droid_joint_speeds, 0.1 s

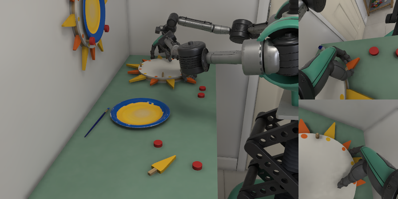R joints 75 28 -46 56 40 -78 29, 699 -274 34, -19 4 -98, 95 -23 -20, 96, tips 16 -12 123, 24 106 124, 6 106 125, -10 40 66, -22 39 60. L joints 90 2 -88 57 116 -74 -75, 486 -125 23, -2 1 -100, 56 83 0, 22, tips 16 -29 124, 23 -67 125, 5 -66 125, -10 -43 57, -21 -42 52. Torso joints 192. Base. Camera 18 1131 603, 42 -78 -46, -89 -46 -3

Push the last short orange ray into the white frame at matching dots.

[-0.07, 0.07, 0.01, 0.19, 0.00, -0.06, 0.08, 0.00, 0.000, 0.000, 0.000, 0.000, 0.000, 0.000, 0.000, 0.000, 0.000, 0.000, 0.000, 0.000, 0.000, 0.000, 0.000, 0.00, -0.13, 0.03, -0.26, 0.01, -0.07, -0.11, 0.93, 0.001, -0.010, 0.002, -0.001, 0.012, -0.006, 0.004, 0.011, -0.006, 0.000, 0.000, 0.000, -0.004, -0.009, -0.011, 0.000, 0.000, 0.000, 0.00]
